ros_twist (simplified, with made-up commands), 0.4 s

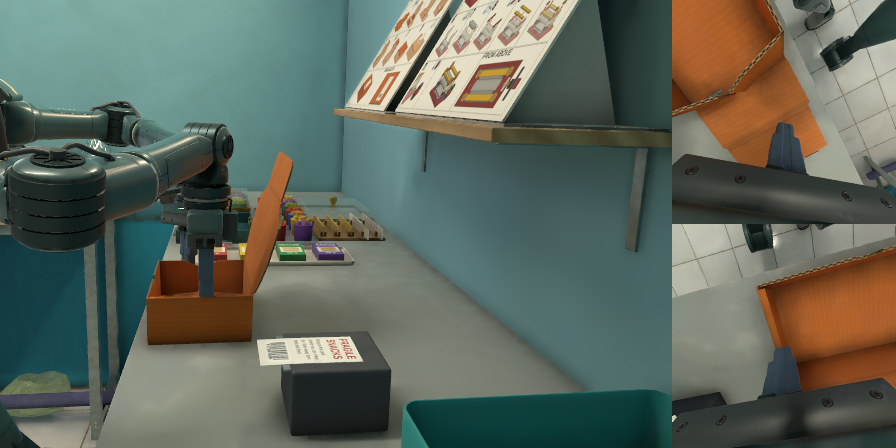R 455 -118 84, 0 0 -100, 3 100 0, 0. L 420 187 41, -5 -11 -99, -73 68 -4, 0. Base. Camera 460 -1040 361, 19 96 -19, 98 -19 4

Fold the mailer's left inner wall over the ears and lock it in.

right_twist: {linear: {x: 0.000, y: 0.000, z: 0.000}, angular: {x: 0.00, y: 0.00, z: 0.00}}
right_gripper: {position: 0.000}
left_twist: {linear: {x: 0.024, y: 0.041, z: 0.010}, angular: {x: 0.03, y: -0.11, z: -0.70}}
left_gripper: {position: 0.000}
cmd_vel: {linear: {x: 0.000, y: 0.000}, angular: {z: 0.000}}
